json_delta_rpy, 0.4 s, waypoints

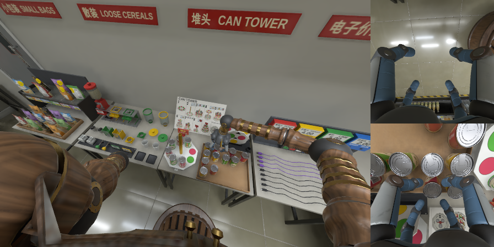R 638 -112 99, 0 0 -100, 73 69 0, 69, tips 0 -44 179, 45 0 179, 0 45 179, -45 0 179. L 79 782 27, 0 0 -100, 64 -77 0, 120, tips 0 70 179, 69 0 179, 0 -69 179, -69 0 179. Base. Camera 111 20 934, 63 15 -76, 23 -97 0

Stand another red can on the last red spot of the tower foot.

{"right": {"position": {"x": -1.8, "y": 1.4, "z": -18.4}, "rotation": {"roll": 0.0, "pitch": 0.0, "yaw": -0.5}, "grip": 0.24, "thumb": {"thumb_x": 0.0, "thumb_y": 10.1, "thumb_z": 0.1}, "index": {"index_x": -10.1, "index_y": 0.0, "index_z": 0.2}, "middle": {"middle_x": 0.0, "middle_y": -10.9, "middle_z": 0.2}, "ring": {"ring_x": 10.0, "ring_y": 0.0, "ring_z": 0.2}}, "left": {"position": {"x": -0.1, "y": -0.1, "z": 0.2}, "grip": 0.62, "thumb": {"thumb_x": 0.0, "thumb_y": -0.2, "thumb_z": 0.0}, "index": {"index_x": 0.4, "index_y": 0.0, "index_z": 0.0}, "middle": {"middle_x": 0.0, "middle_y": -0.4, "middle_z": 0.0}, "ring": {"ring_x": -0.4, "ring_y": 0.0, "ring_z": 0.0}}, "base": {"forward": -0.1, "left": 0.0, "turn_left": 0.0}}
